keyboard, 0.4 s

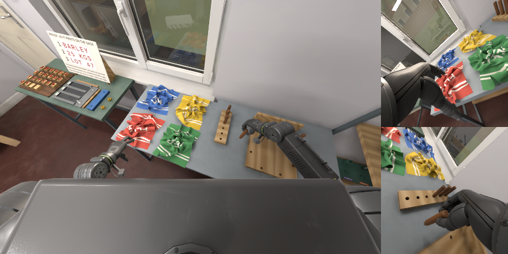R 298 614 301, 0 100 1, -34 -1 94, 11, tips 13 27 105, 20 51 105, 5 49 105, -8 35 48, -18 34 43. L -298 595 192, 3 98 21, -14 21 -97, 81, tips 13 11 103, 20 -89 104, 5 -90 105, -8 -33 56, -18 -33 50. Base. Head 0 62. Camera 762, 0 88 47, 100 0 0

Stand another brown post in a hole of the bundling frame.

R> d69 f1 s71 e5 x11 ring 0 1 -1 little 0 1 -1
